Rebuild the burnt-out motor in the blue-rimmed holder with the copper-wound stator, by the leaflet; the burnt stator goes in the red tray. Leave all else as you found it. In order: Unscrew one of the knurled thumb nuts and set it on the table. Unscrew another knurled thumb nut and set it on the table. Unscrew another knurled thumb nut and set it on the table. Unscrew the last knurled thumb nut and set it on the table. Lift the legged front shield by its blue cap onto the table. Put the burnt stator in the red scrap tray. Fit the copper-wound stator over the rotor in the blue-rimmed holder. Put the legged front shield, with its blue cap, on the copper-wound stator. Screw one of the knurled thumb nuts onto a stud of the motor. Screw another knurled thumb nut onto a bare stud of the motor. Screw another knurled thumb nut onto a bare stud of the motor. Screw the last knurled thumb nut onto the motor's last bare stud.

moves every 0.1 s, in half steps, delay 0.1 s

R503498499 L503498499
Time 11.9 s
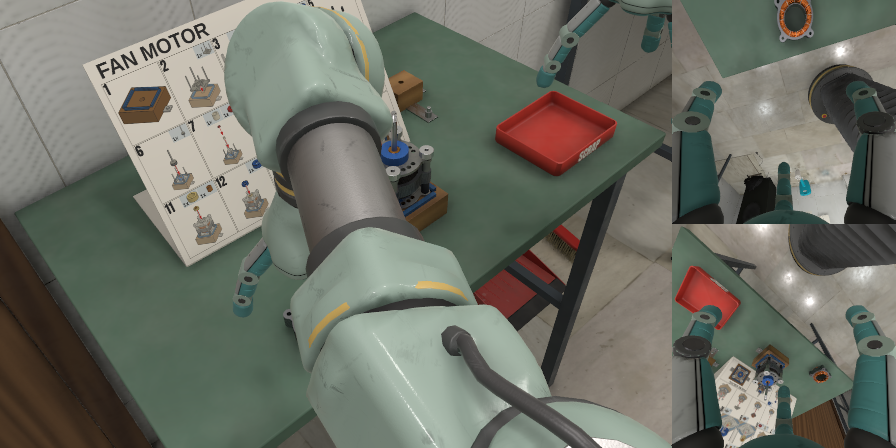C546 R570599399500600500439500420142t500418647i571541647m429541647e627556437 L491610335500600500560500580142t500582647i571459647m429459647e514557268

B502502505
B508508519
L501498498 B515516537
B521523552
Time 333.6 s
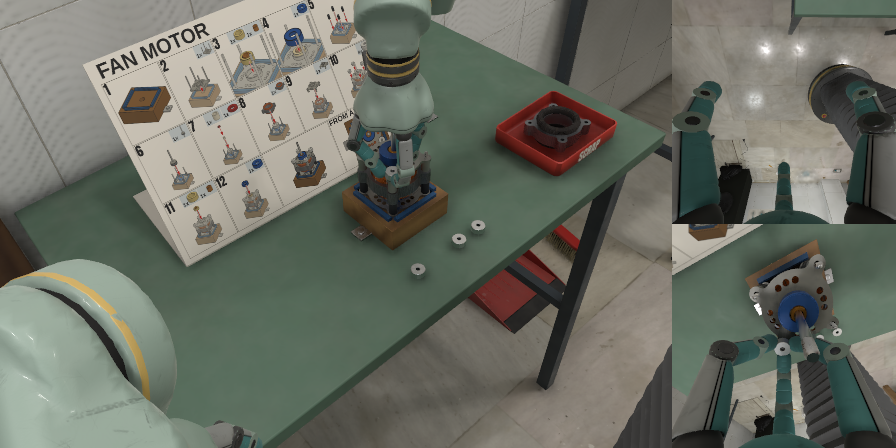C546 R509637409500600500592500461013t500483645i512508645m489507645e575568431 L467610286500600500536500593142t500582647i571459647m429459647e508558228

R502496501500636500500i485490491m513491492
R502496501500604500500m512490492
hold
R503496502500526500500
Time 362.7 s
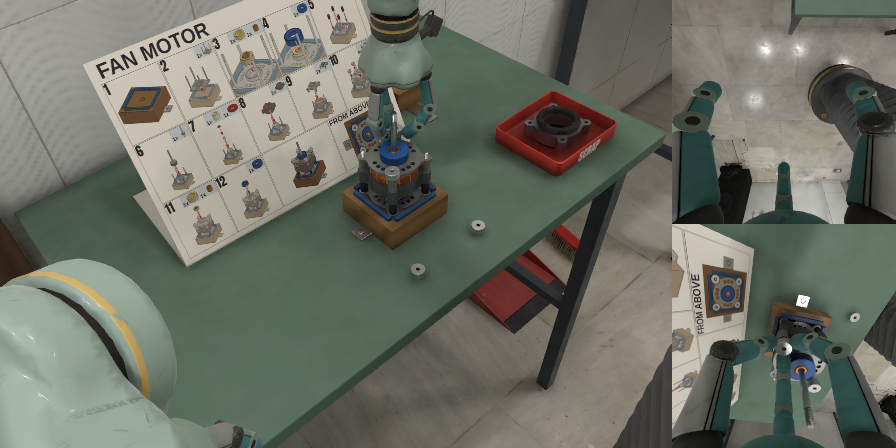C546 R511636431500600500542500409016t500482646i514509647m487506646e581571436 L467610286500600500536500593142t500582647i571459647m429459647e508558228

R502496501500558500500
R503496499500612500500i489491494e495506497
R503496499500642500500m511497495
R503496499500654500500
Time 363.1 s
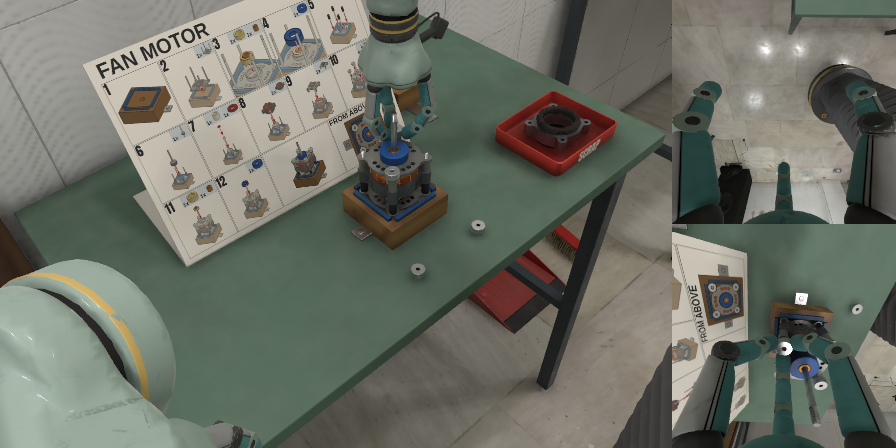C546 R511636431500600500505500400014t500484645i513508646m488506645e581571436 L467610286500600500536500593142t500582647i571459647m429459647e508558228

R503496499500658500500
R504496498500634500500t500504499i494496497m505499498
R504496498500588500500t500501500i500501500m499500500
R504496498500516500500t500499500i501501500
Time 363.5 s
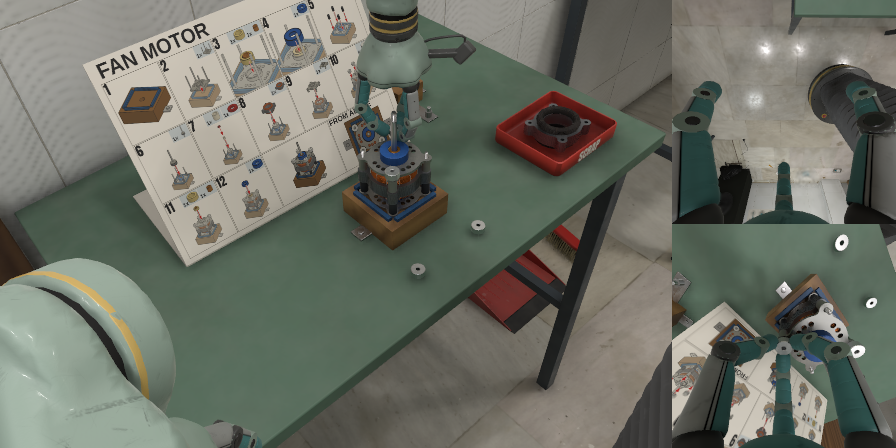C546 R511636431500600500440500420015t500483646i514507646m488506646e582573436 L467610286500600500536500593142t500582647i571459647m429459647e508558228

R504498498500444500500
R502498497500388500500
R501498498500358500500
R501498498500346500500
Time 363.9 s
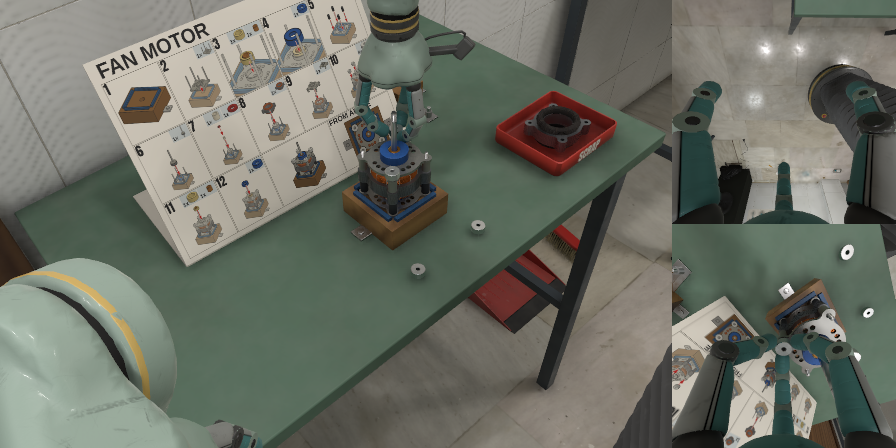C546 R511636431500600500474500403018t500482646i515509646m485506646e581572436 L467610286500600500536500593142t500582647i571459647m429459647e508558228

R503498499499342502500m503501499
R503496499499366502500i498498499
R503496499501412503500t500504499i493495497m506498498
R503498499502484501500t500508497i489493494m510496495
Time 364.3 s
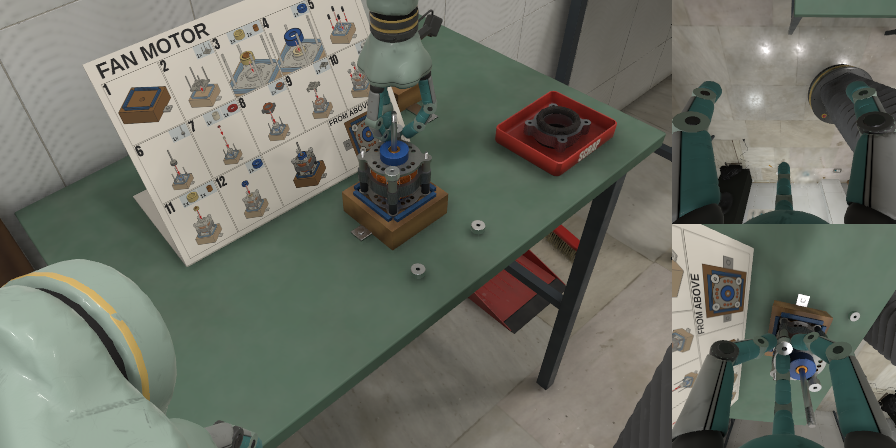C546 R511636431500600499542499409017t500482646i515510646m486506646e581571436 L467610286500600500536500593142t500582647i571459647m429459647e508558228

R503498499500556500500t500508496i488492493m512495494
R503498499500612500500t500505498i491493495m509497496
R503496499500642500500m509497496
R504496500500656500500t500505497i489494494m509496495
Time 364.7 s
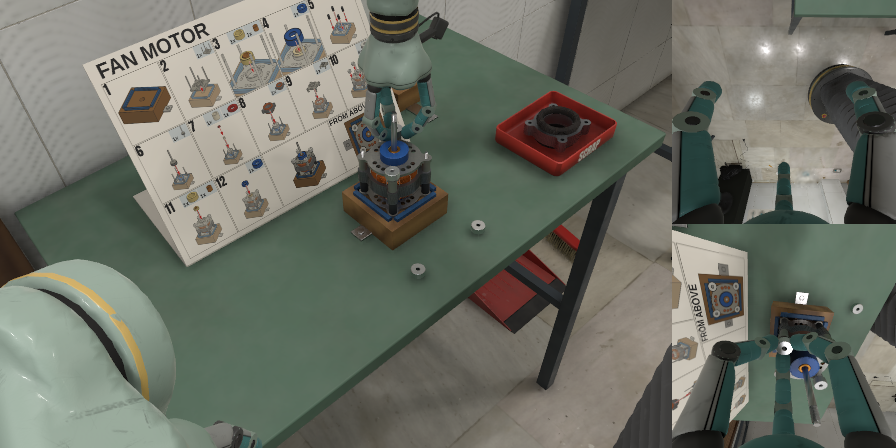C546 R510636431500600500516500401014t500484645i514508646m488505645e582571436 L467610286500600500536500593142t500582647i571459647m429459647e508558228

R506496499500658500500t500507497i488494494m510496495
R506496499500634500500t500503498i494497497m505498497
R504496498500586500500t500500501i501500500m501500500
R505496496500518500500t500499500m500501500
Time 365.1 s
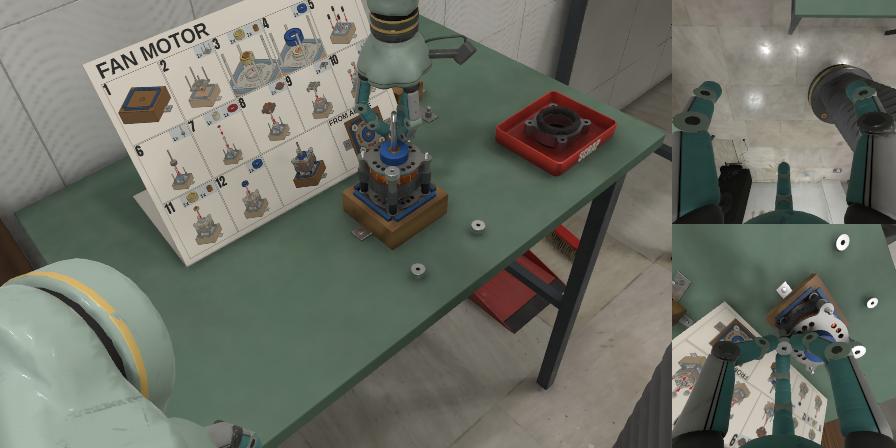C546 R511636431500600500440500420015t500484645i514508646m487506645e582573437 L467610286500600500536500593142t500582647i571459647m429459647e508558228

R502498497500444500500
R502498497500388500500
R502498497500358500500
R503496499500346500500m502499499
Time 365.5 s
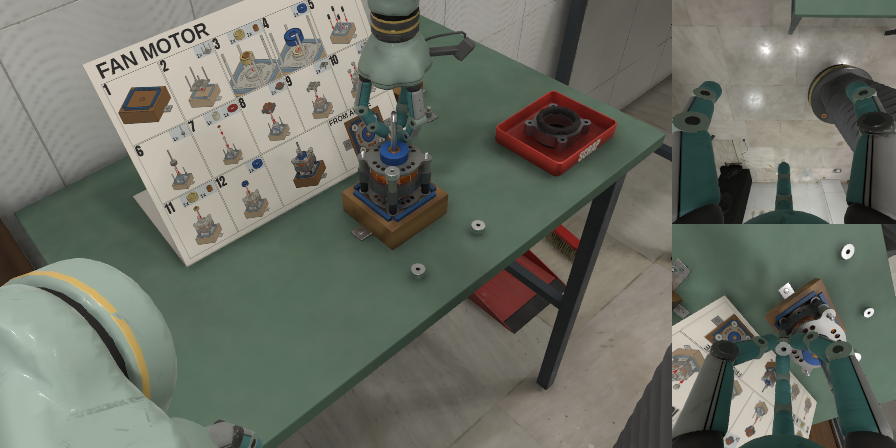C546 R511636431500600500474500403018t500482646i515509646m486507646e582573436 L467610286500600500536500593142t500582647i571459647m429459647e508558228

R503496499500342500500t500501500m502499499
R503496499500366500500i497498499m504500499
R503498499500412500500t500504498i492495496m508498496
R503498499500482500500t500508497i488493494m512495494
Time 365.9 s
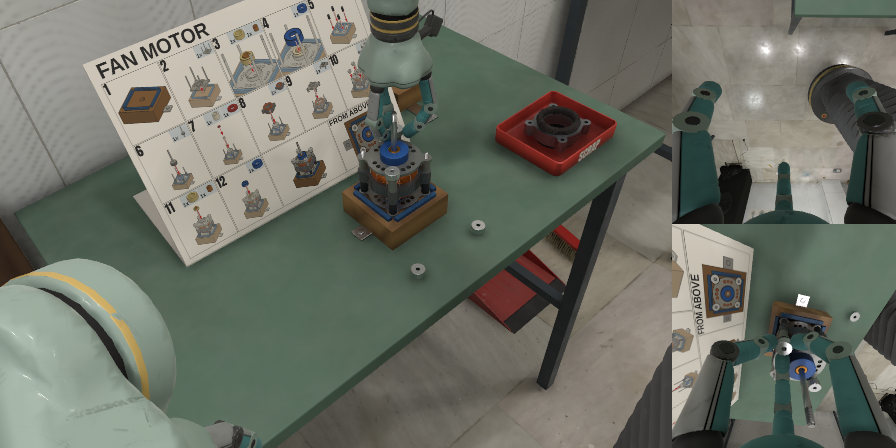C546 R511636431500600499542499409017t500483646i514509646m486506646e582571436 L467610286500600500536500593142t500582647i571459647m429459647e508558228

R503498499500556500500t500506498i491494496m509496496
R503498499500612500500t500506498i492493495m509496496
R503496499500644500500t500506497i491494495m509495495e494508498
R503498499500656500500m509494495
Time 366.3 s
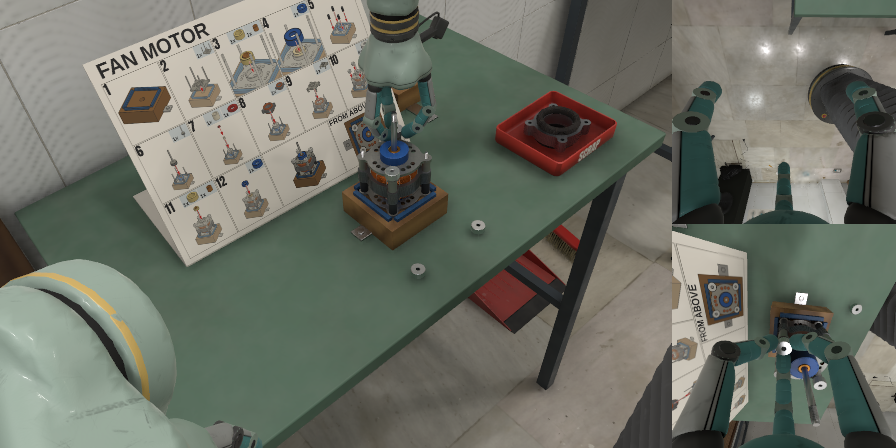C546 R511636431500600500505500400014t500484645i514507646m488506645e582572436 L467610286500600500536500593142t500582647i571459647m429459647e508558228

R503498499500658500500i489495495
R503498499500634500500t500503499i495497498m505497498
R504496498500586500500t500500501i501500500m500501500
R504496498500516500500t500499500m500501500
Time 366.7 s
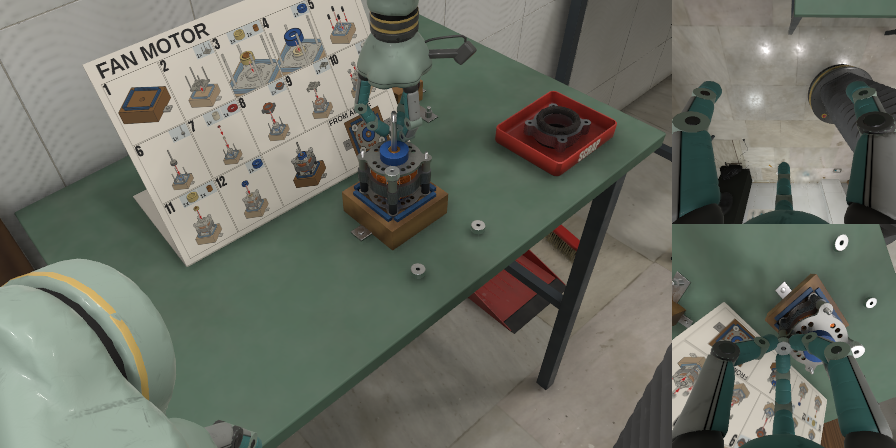C546 R511636431500600500440500420015t500483646i514507646m487506646e582573436 L467610286500600500536500593142t500582647i571459647m429459647e508558228

R504498498500444500500
R504498498500388500500t500501499
R503498499500358500500
R501496498502346501500
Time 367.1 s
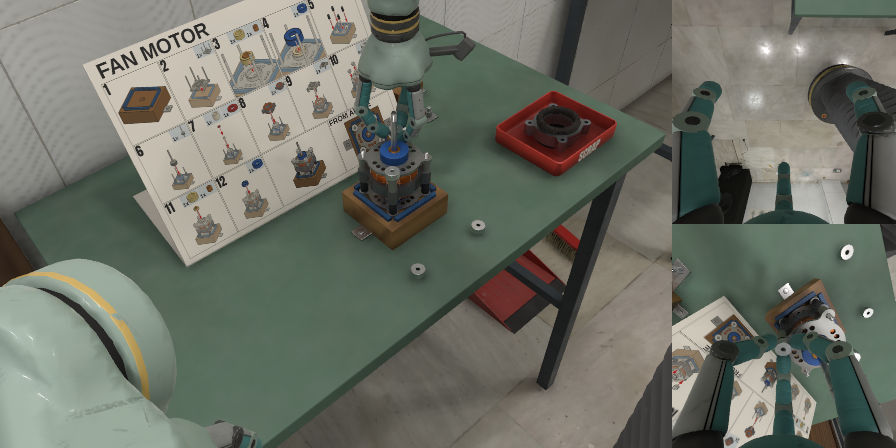C546 R511636431500600500464500407017t500482646i515508646m486507646e582573436 L467610286500600500536500593142t500582647i571459647m429459647e508558228

R501496498502342501500m502499499
R501498498500366500500t500499501m501501500
R503496499500412500500t500502499i495497498m505498498
R503496499500484500500t500506497i491494495m509495495
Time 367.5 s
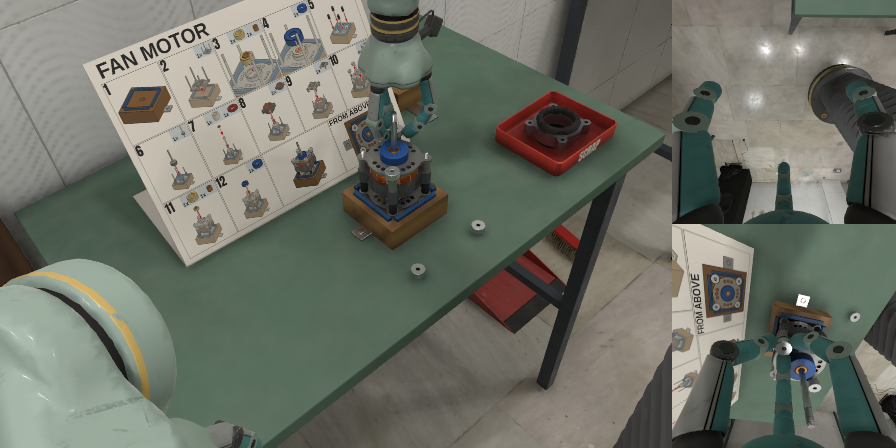C546 R511636431500600500542500409018t500482646i515509646m486507646e582571436 L467610286500600500536500593142t500582647i571459647m429459647e508558228

R503498499500558500500t500507497i490494495m509496495
R503498499500612500500t500504498i493495496m507498497
R503496499500642500500
R503496499500650500500t500505498i491496496m506496497
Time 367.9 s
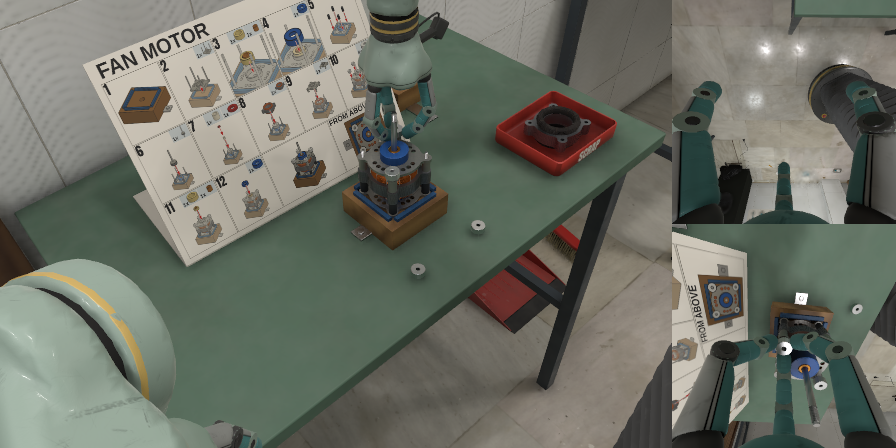C546 R511636431500600500515500401015t500483645i515508646m488507645e581571436 L467610286500600500536500593142t500582647i571459647m429459647e508558228

R503496499500648500500i490496496m507494496
R503496499500620500500t500506498i489496495m508493496
R503496499500578500500t500507497i489495495m509493495
hold
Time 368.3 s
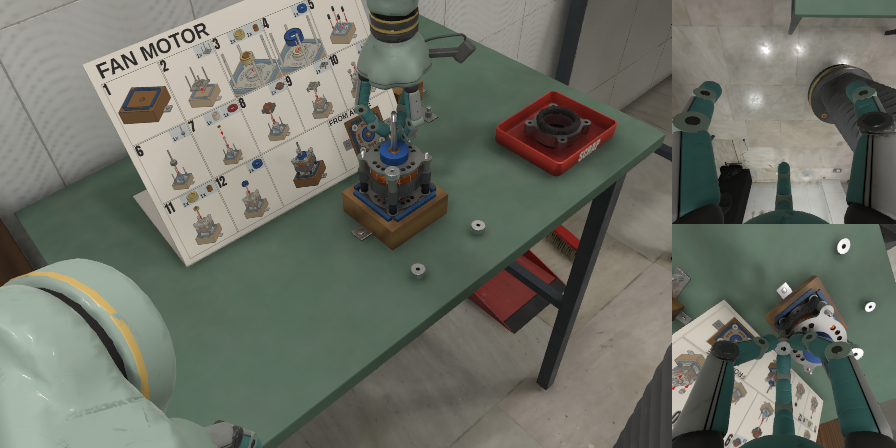C546 R511636431500600500441500420014t500483645i514507646m488506645e582573436 L467610286500600500536500593142t500582647i571459647m429459647e508558228

Ri489496495
hold
hold
Ri488498494m509492494
Rt500503498i494499497m504496497
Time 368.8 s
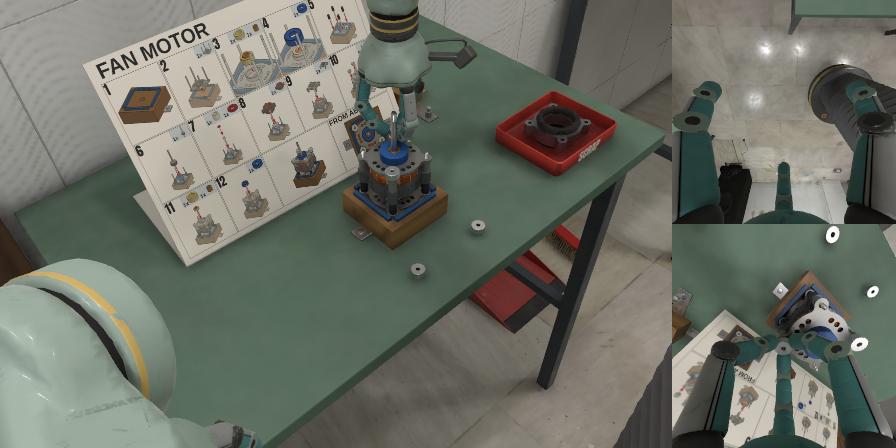C546 R511636431500600500436500423014t500484645i514507646m488507645e582574436 L467610286500600500536500593142t500582647i571459647m429459647e508558228

Rt500499500i500499500m501500500
R504498498500478500500i501500500m500501500
R504498498500438500500m501500500
R504498498500396500500t500501500m501499500
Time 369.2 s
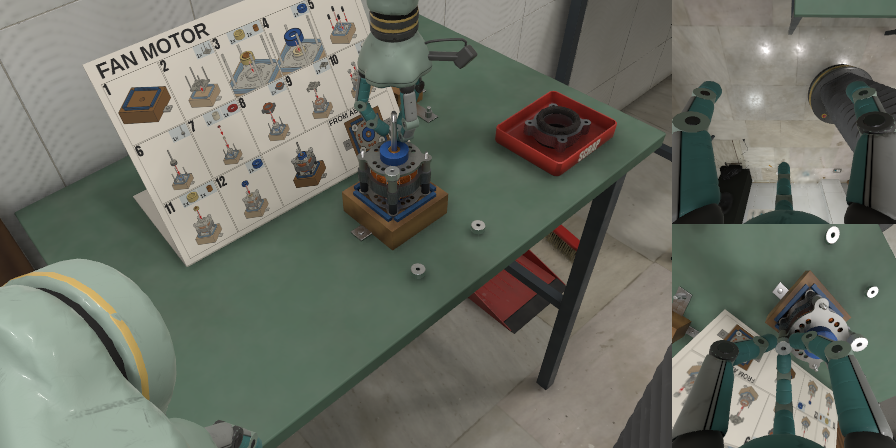C546 R511636431500600500440500420017t500482646i515507646m487508646e582573436 L467610286500600500536500593142t500582647i571459647m429459647e508558228

R503498499502366501500i499500500
R501496498502350501500i499500500
R502496497500344500500m502500499
R504496498500368500500t500503501i501501501m501501500
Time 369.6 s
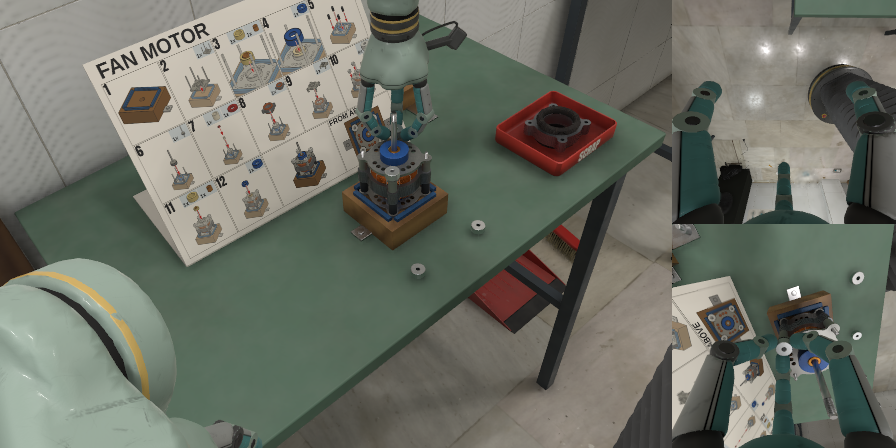C546 R511636431500600500507500400017t500483646i515508646m486507646e581571436 L467610286500600500536500593142t500582647i571459647m429459647e508558228

R503498499500414500500t500501500i497498499m503499499
R503498499499484502500t500505497i492496496m508496496
R503498499500556500500t500508495i488493493m513494493
R503498499500612500500t500505497i492496496m508497496
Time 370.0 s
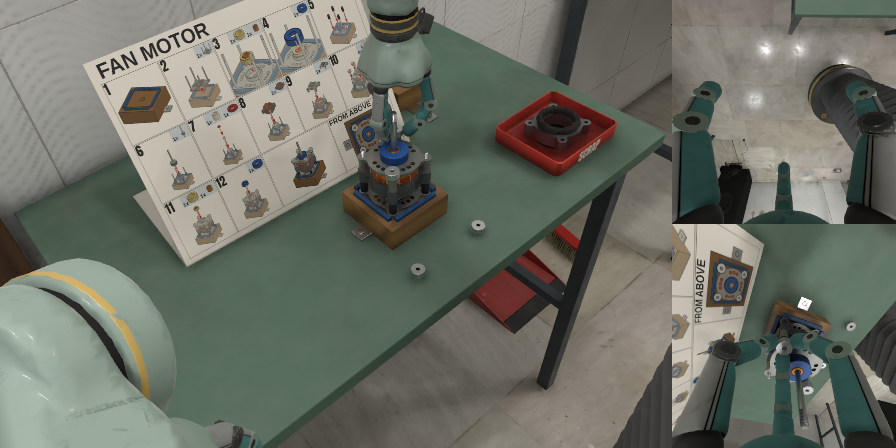C546 R511636431500600500549500413015t500484646i515508646m487506646e581571436 L467610286500600500536500593142t500582647i571459647m429459647e508558228

R503496499500642500500t500504498i493497497
R503496499500656500500
R504496498500658500500t500506498i491496496m509496496e492512497
R504496498500634500500t500503499i495498498m505498498
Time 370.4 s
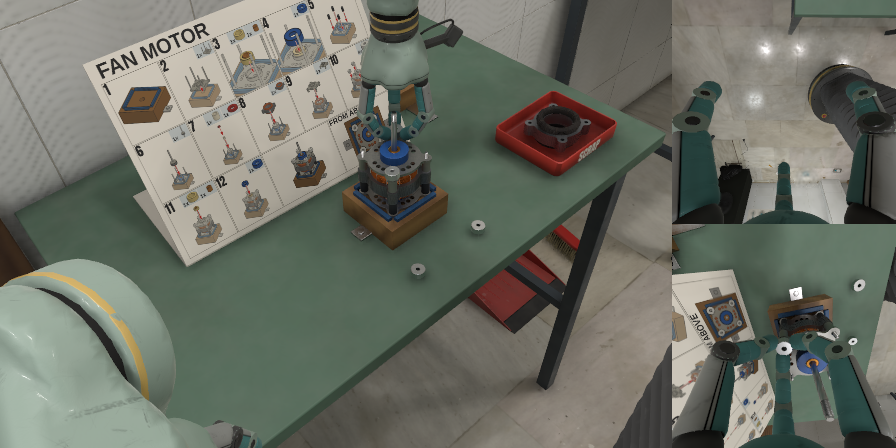C546 R511636431500600500484500401015t500484645i514507646m488505646e582572436 L467610286500600500536500593142t500582647i571459647m429459647e508558228

R504496498500586500500t500500499i501500500m501500500
R504496498500516500500t500500499m500501500
R502496497500444500500i500501500
R502498497500388500500t500501500m501499499
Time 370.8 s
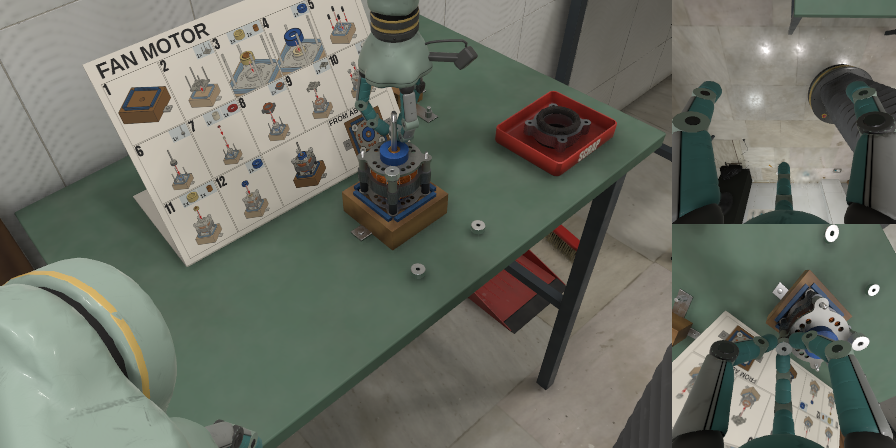C546 R511636431500600500435500424017t500483645i515507646m486506646e582573437 L467610286500600500536500593142t500582647i571459647m429459647e508558228

R502498497500358500500
R501498498500346500500
R503496499502342501500m503500499
R503496499500366500500i497499499m504500499
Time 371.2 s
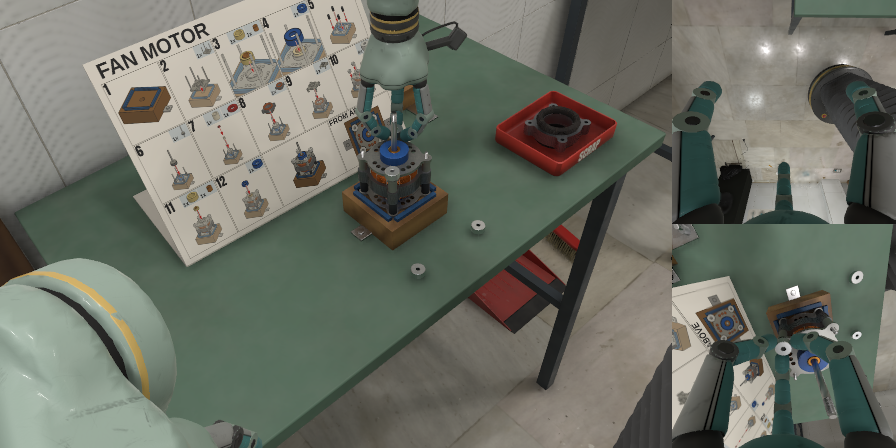C546 R511636431500600500495500400017t500482646i515508646m486506646e582572436 L467610286500600500536500593142t500582647i571459647m429459647e508558228

R503496499500412500500t500504498i492496496m508498496
R503498499500484500500t500507497i488493494m513495494
R503498499500558500500t500505498i491494495m510497495
R503496499500612500500t500503499i493495497m508498497
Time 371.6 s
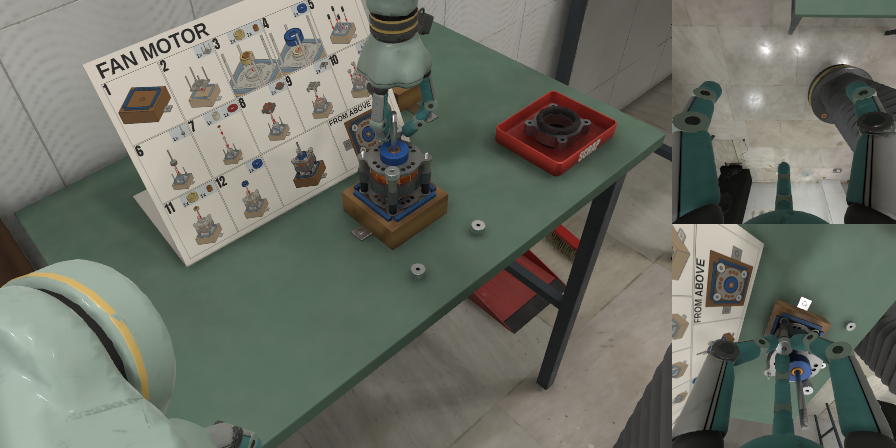C546 R511636431500600500549500413014t500484645i514509646m487505645e581570436 L467610286500600500536500593142t500582647i571459647m429459647e508558228

R503496499500642500500i493496497m507498497
R504496500500654500500i491497496
R504498498500658500500t500505498i490496495m508496496
R504498498500634500500t500502499i495498498m504498498
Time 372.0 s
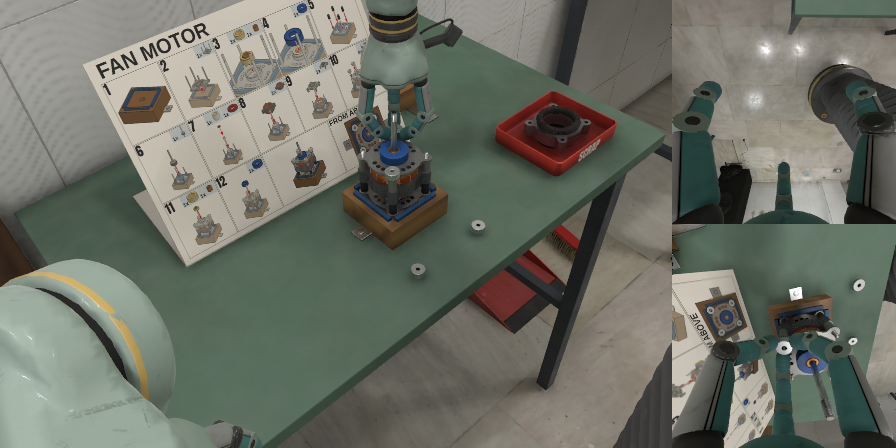C546 R511636431500600500474500404014t500484645i514508646m488505646e582573436 L467610286500600500536500593142t500582647i571459647m429459647e508558228

R504496498500588500500t500499500i501500500m501500500
R504496498500518500500m500501500
R504498498500444500500
R502498497500388500500t500501500
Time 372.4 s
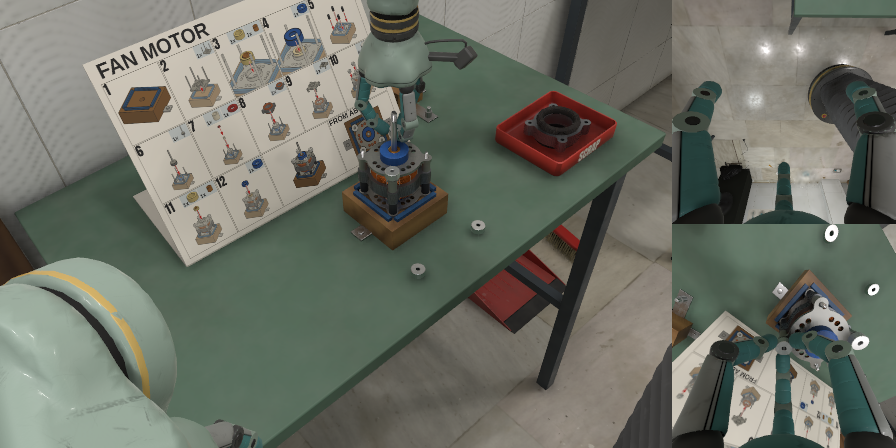C546 R511636431500600500436500423017t500483645i515507646m486506646e582573437 L467610286500600500536500593142t500582647i571459647m429459647e508558228

R502498497500356500500
R502496497502344501500m503500499
R503496499501342503500
R503496499500366500500t500498501i497499501m500502501
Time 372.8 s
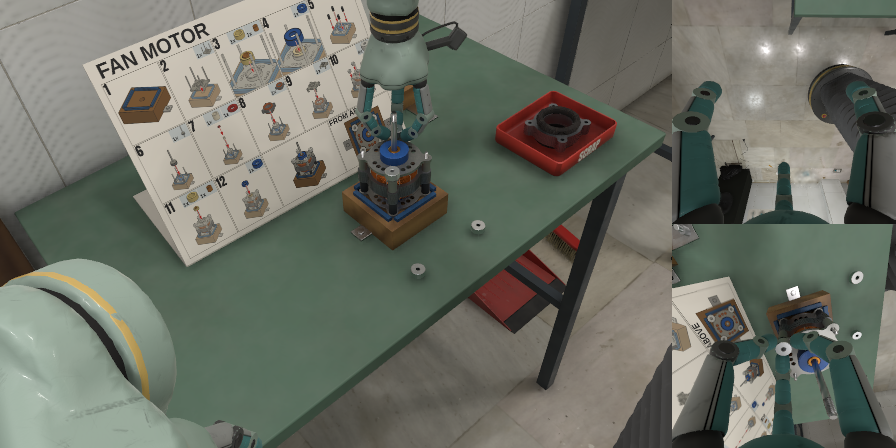C546 R511636431500600500495500400018t500482646i515508646m486506646e582572436 L467610286500600500536500593142t500582647i571459647m429459647e508558228

R503498499500414500500i499500501
R503498499500484500500t500502499i497498498m505499498
R503498499500556500500t500507497i492495495m510497495
R503498499500612500500t500510496i489492493m513495493
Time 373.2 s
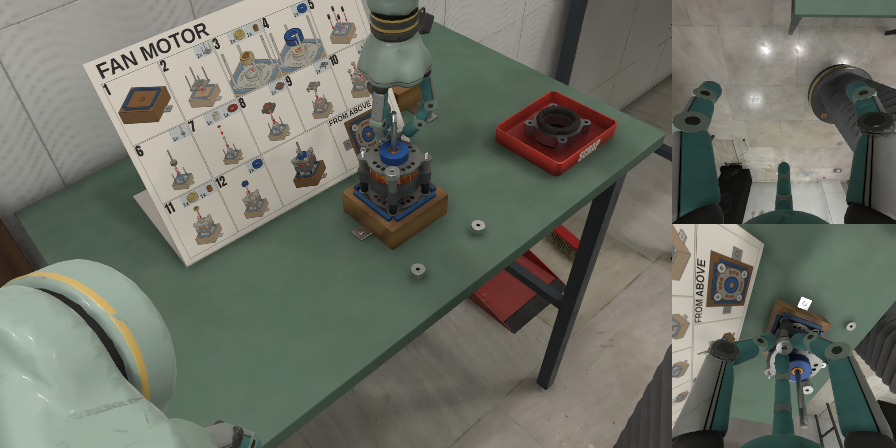C546 R511636431500600500548500413018t500481646i515510647m486506646e581571436 L467610286500600500536500593142t500582647i571459647m429459647e508558228

R502498501500642500500t500506497i491495495m509496495e490508496
R503496499500654500500t500504498i493497496m507495496
R503496499500658500500t500505498i491496496m508494496
R504496498500634500500t500503499i495498498m504497498
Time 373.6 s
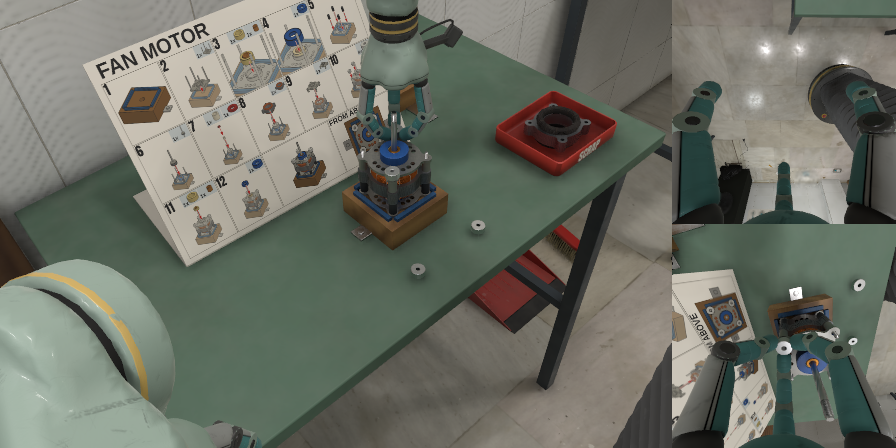C546 R510636431500600500484500401014t500484645i514508646m488507645e581572436 L467610286500600500536500593142t500582647i571459647m429459647e508558228

R504496498500588500500t500501500i500500501m500501500
R504496498500518500500t500500499i501500500
R504498498500444500500t500500499
R502498497500388500500
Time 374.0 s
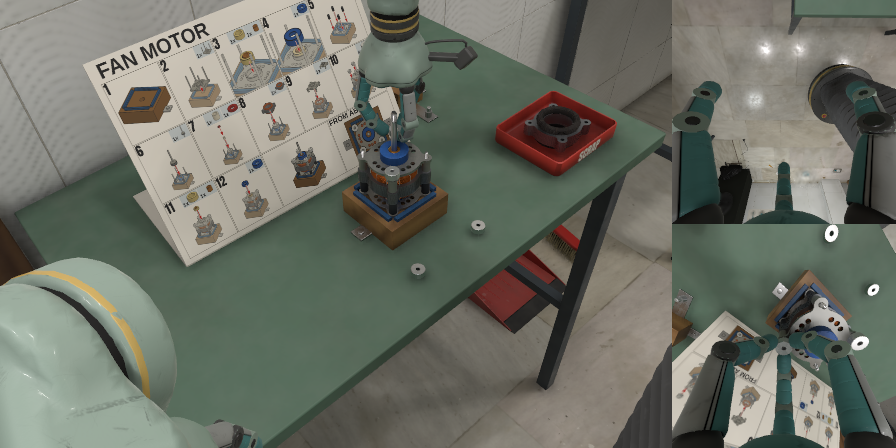C546 R511636431500600500437500423017t500483645i515507646m486508646e582573436 L467610286500600500536500593142t500582647i571459647m429459647e508558228

R501498498500358500500t500501500
R501496498500344500500m502499499
R503498499500342500500
R503496499500366500500t500497502i497498501m499501501
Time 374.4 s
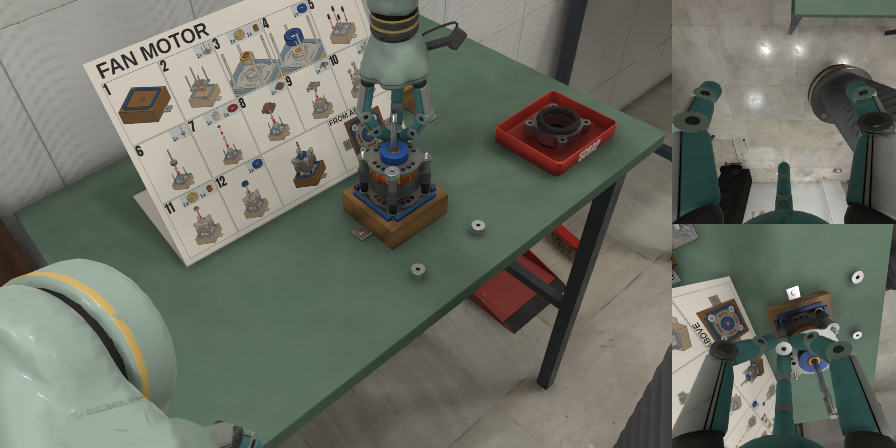C546 R511636431500600500495500400017t500483645i515509646m486507646e581571436 L467610286500600500536500593142t500582647i571459647m429459647e508558228

R503498499501414503500t500499500i499499499m502500499
R503496499499484502500t500504498i494496497m506497497
R503498499500556500500t500509496i489493493m511495494
R503498499500612500500t500507498i491494495m509496496
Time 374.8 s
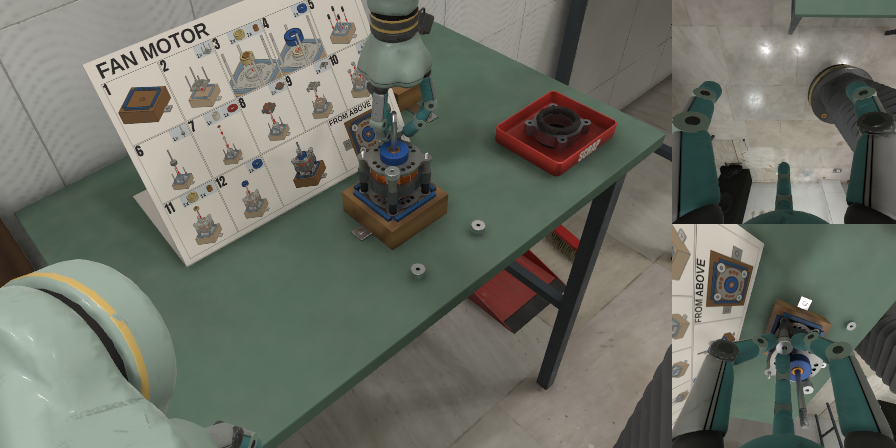C546 R511636431500600500548500413017t500482646i515509646m487506645e582570436 L467610286500600500536500593142t500582647i571459647m429459647e508558228

R503498499500642500500t500504498i493495496m506497497
R503498499500654500500i492495496m506496497
R503498499500658500500t500505497i491495495m507495496
R504498498500634500500t500503499i495498498m504498498
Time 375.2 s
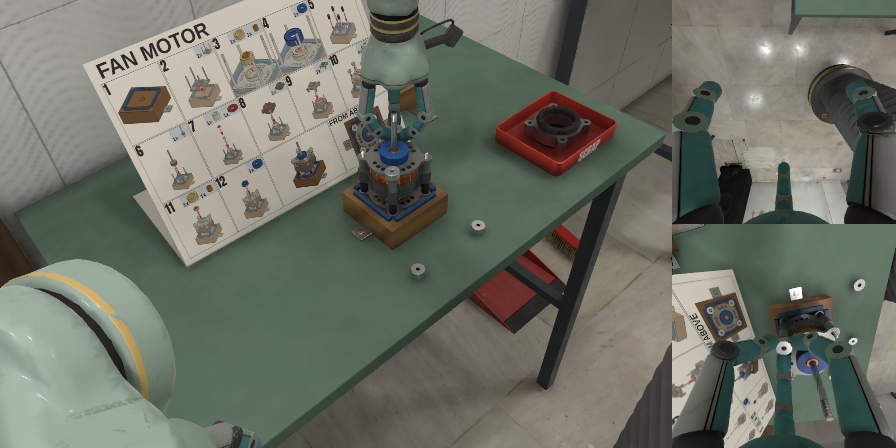C546 R510636431500600500484500401015t500483645i515508646m488506645e582572436 L467610286500600500536500593142t500582647i571459647m429459647e508558228

R504496498500588500500t500500501i500501500m500501500
R504496498500516500500
R504496498500444500500i499502500m501499500
R501498498500388500500i499502500
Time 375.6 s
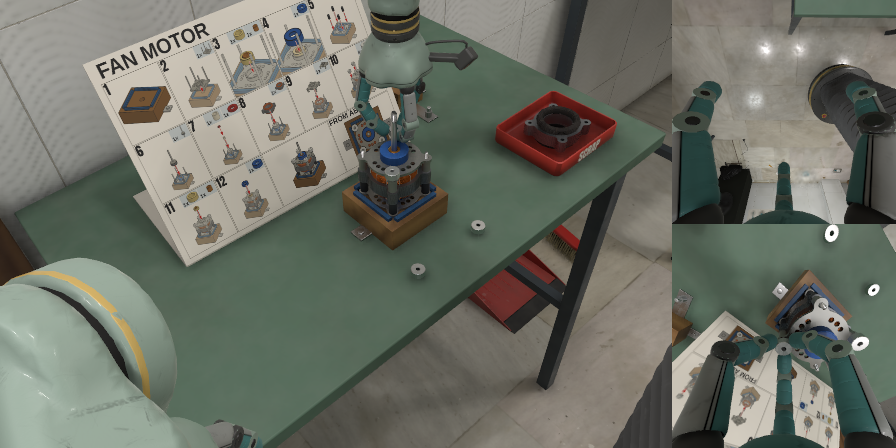C546 R511636431500600500434500425017t500483646i516506646m487508646e582573437 L467610286500600500536500593142t500582647i571459647m429459647e508558228

R501498498500358500500t500501499
R501498498500346500500m502499499
R504498498500342500500
R504498498500366500500t500502500i498498499m504500499
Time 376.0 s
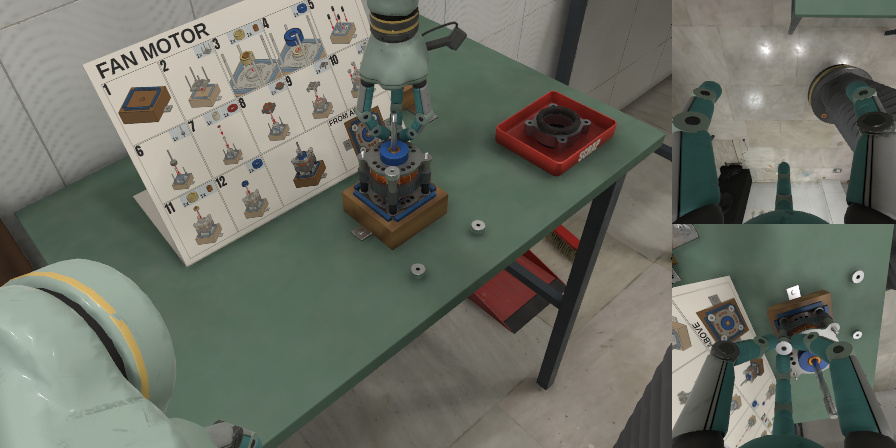C546 R511636431500600500495500400017t500483646i515509646m486506646e582572436 L467610286500600500536500593142t500582647i571459647m429459647e508558228

R503496499502412501500t500505498i493495497m508497497
R503496499500482500500t500509496i489492494m512495494
R503496499500556500500t500507497i491493495m509496495
R503498499500612500500t500507497i491492495m510497495
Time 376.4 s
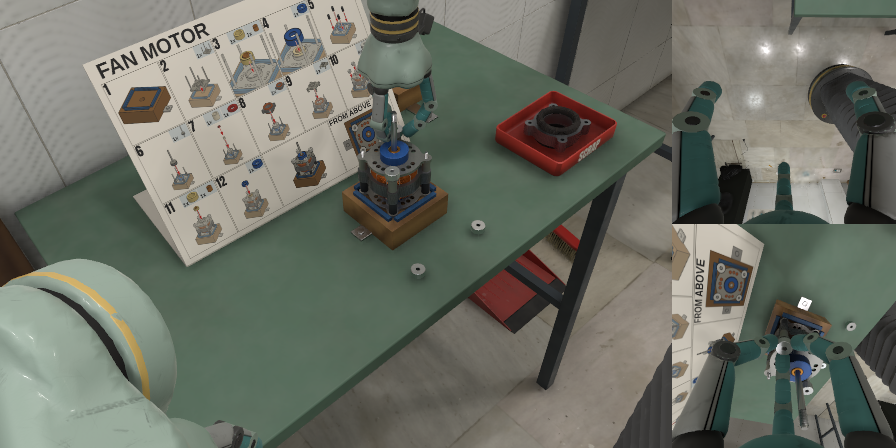C546 R511636431500600500549500413015t500484646i514509646m487505646e581570436 L467610286500600500536500593142t500582647i571459647m429459647e508558228

R503496499500644500500t500508497m510495495
R503496499500652500500i489494495
R503496499500648500500m509493495
R504496498500620500500e490508496
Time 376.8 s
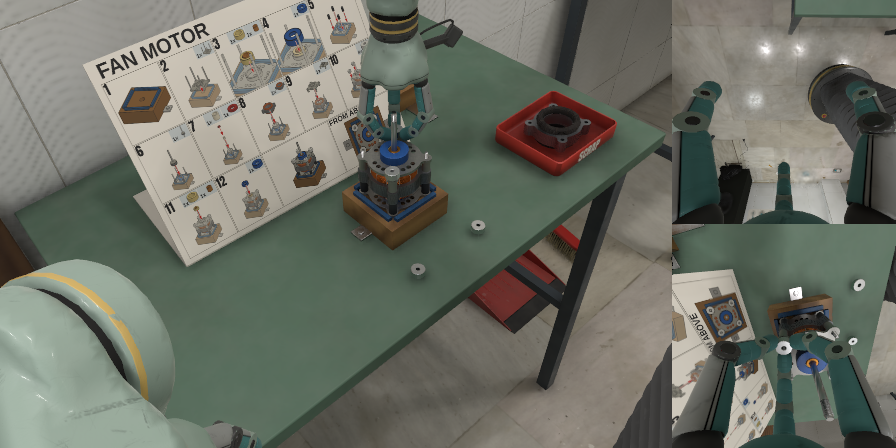C546 R511636431500600500474500403014t500484646i514507646m489507645e582573436 L467610286500600500536500593142t500582647i571459647m429459647e508558228

R504496498500576500500
hold
R504498498500514500500
Ri489496494m509493494
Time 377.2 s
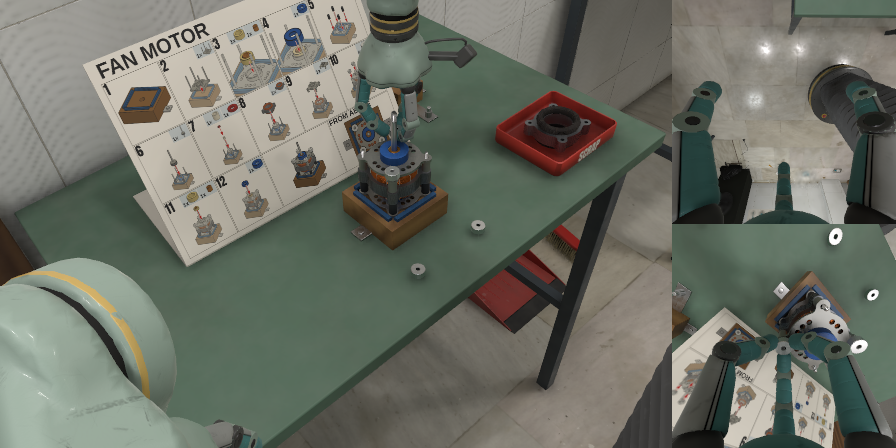C546 R511636431500600500437500422014t500484646i514507646m488507646e582573436 L467610286500600500536500593142t500582647i571459647m429459647e508558228

hold
hold
Rt500504498i494499497m505496497
R504496498500492500500t500499500i500500501m501500500
R504496498500458500500i501501500m499501500
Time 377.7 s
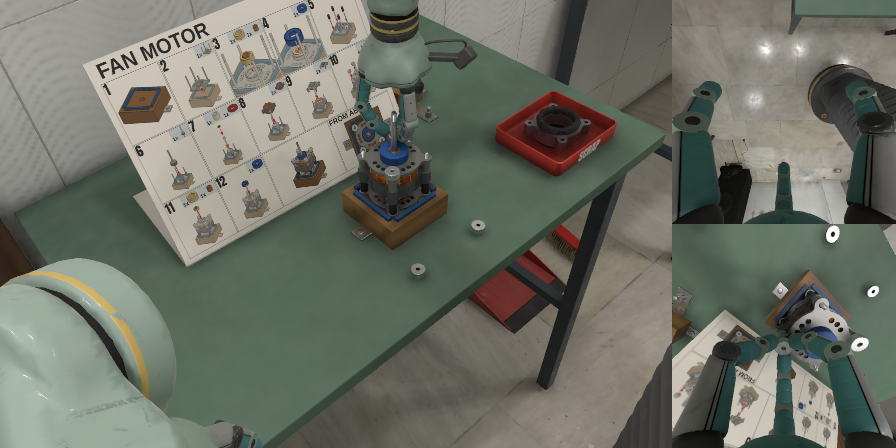C546 R511636431500600500436500424014t500484646i514506645m488507646e582573436 L467610286500600500536500593142t500582647i571459647m429459647e508558228

R504498498500416500500t500499500
R503498499502380501500
R501498498502358501500
R501498498500346500500
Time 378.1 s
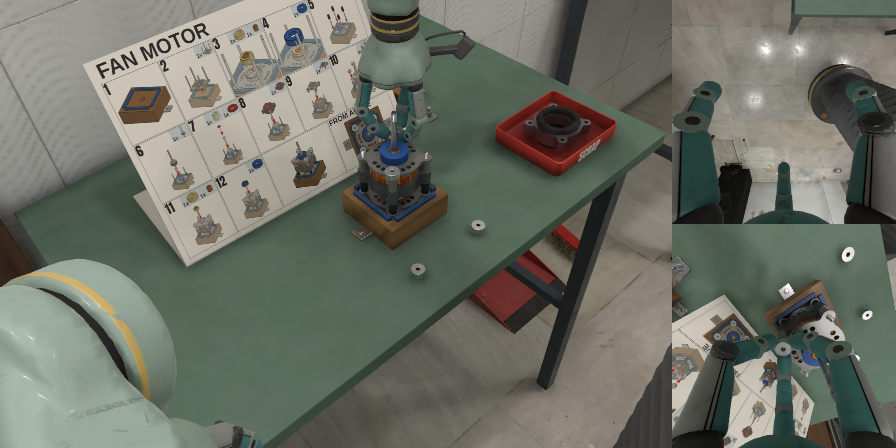C546 R511636431500600500466500406018t500482646i515508646m486508646e582572436 L467610286500600500536500593142t500582647i571459647m429459647e508558228

R501498498500350500500t500503500i498500501m499500500
R503496499500390500500t500504501i497499501
R503496499500444500500t500501500i499499500m501499500
R504498498500522500500t500503498i494495496m507498498
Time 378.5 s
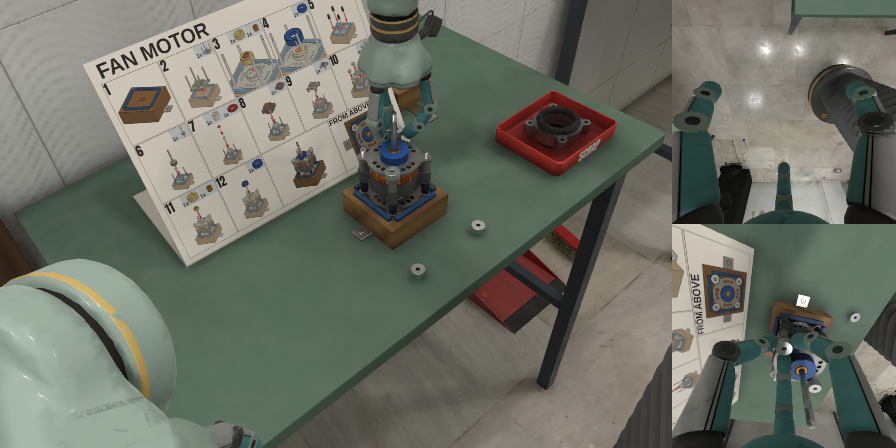C546 R511636431500600500542500409018t500483647i515509647m485507646e581570436 L467610286500600500536500593142t500582647i571459647m429459647e508558228

R504498498500586500500t500505496i492494494m510498496
R503498499500630500500i492495495m508499497
R503496499500650500500i492497496
R503496499500658500500t500506497i491497495m507497496
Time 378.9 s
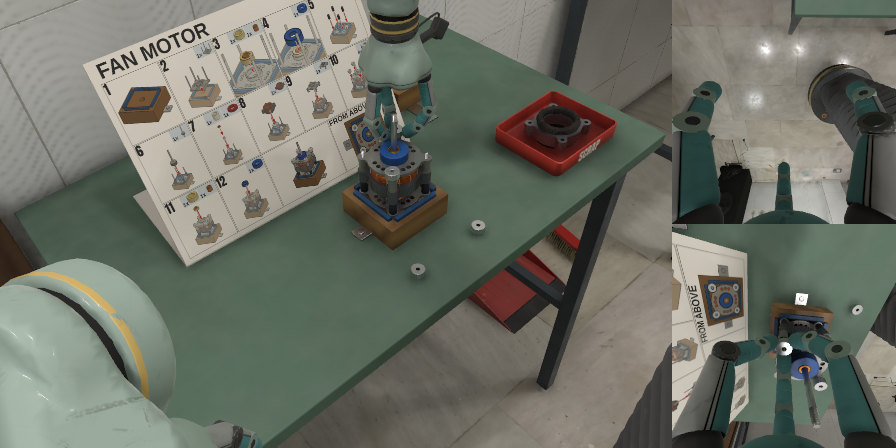C546 R511636431500600500516500401015t500484646i515506646m488507645e582571436 L467610286500600500536500593142t500582647i571459647m429459647e508558228

R502496497500652500500t500504498i492498496m506497497
R502496497500612500500t500501500i497499499m502499499
R502496497500556500500t500499500i501500500m499500500
R502496497500478500500
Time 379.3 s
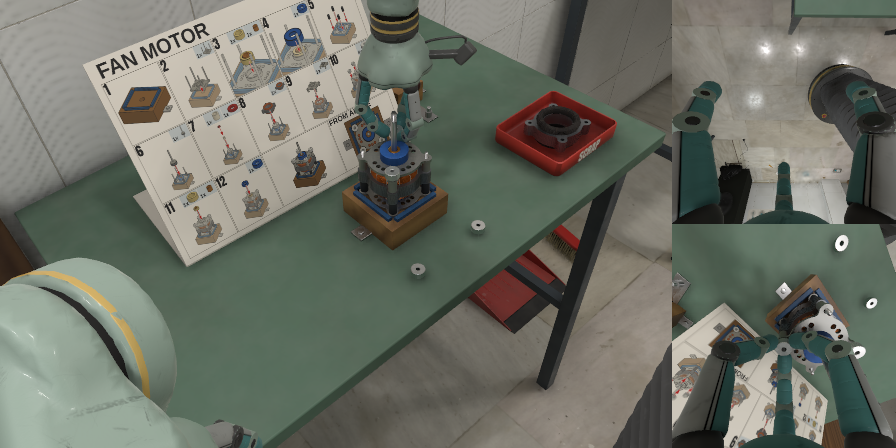C546 R511637431500600500440500420015t500483646i515506646m488508645e582573436 L467610286500600500536500593142t500582647i571459647m429459647e508558228

R502496497500412500500
R503496499500370500500i499501500
R503496499502350501500m501500500
R503498499500342500500m502500500
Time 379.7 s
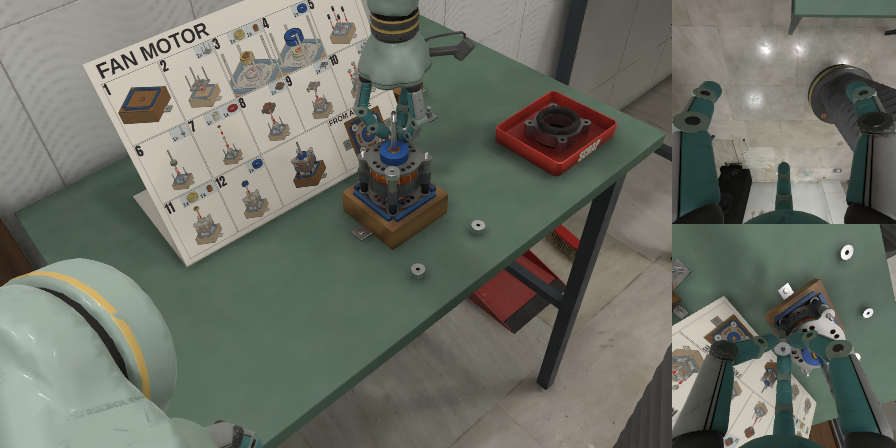C546 R511636431500600500464500407018t500482646i516506646m486508646e582573436 L467610286500600500536500593142t500582647i571459647m429459647e508558228

R503498499500348500500t500502501i500502501m499501501
R503498499500388500500t500501501
R501496498499444502500t500502499i496499498m503498498
R504498498500522500500t500506497i490495495m511495495
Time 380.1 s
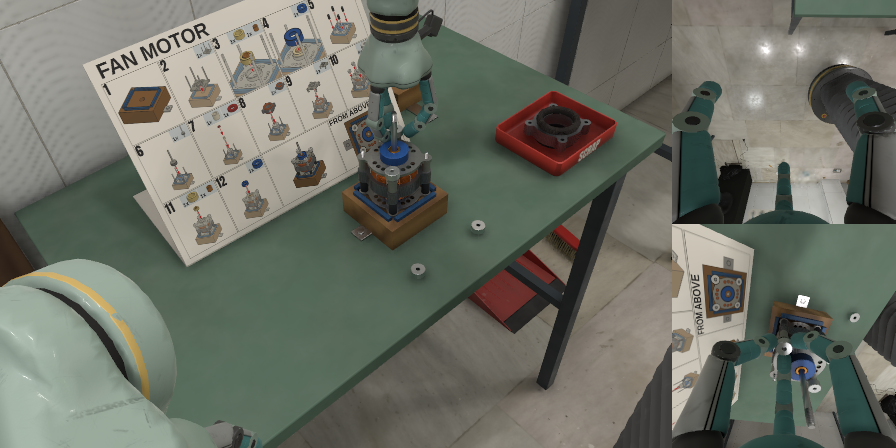C546 R511636431500600500547500412018t500483647i516509647m485507646e581570436 L467610286500600500536500593142t500582647i571459647m429459647e508558228

R504498498500588500500t500507497i488493495m512495495
R504496498500632500500t500505498i491495497m508496497
R503496499500650500500i491496497m507497497e492510497
R503498499500656500500t500506497i490496495m509496496
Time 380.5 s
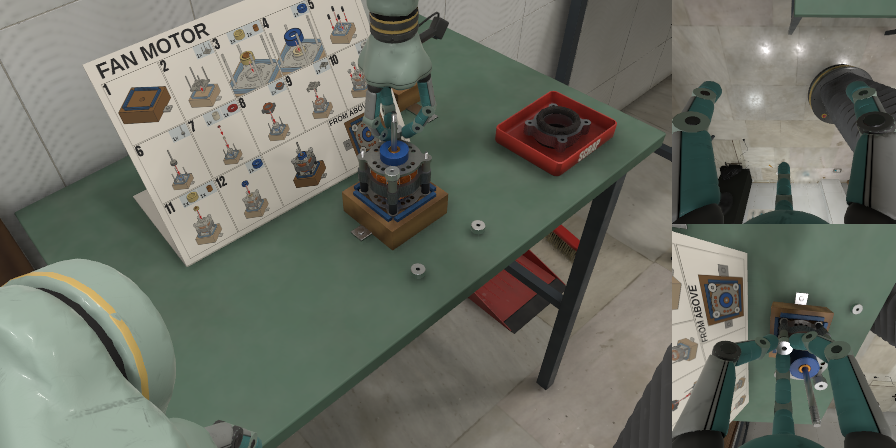C546 R511636431500600500515500401014t500484646i514507646m488505646e582571436 L467610286500600500536500593142t500582647i571459647m429459647e508558228

R504498498500652500500t500505498i492497496m507497497
R504498498500612500500t500502499i497499499m503499499
R504498498500556500500t500499500i501500500m500501500
R502498497500478500500t500499500i502501500m499501500
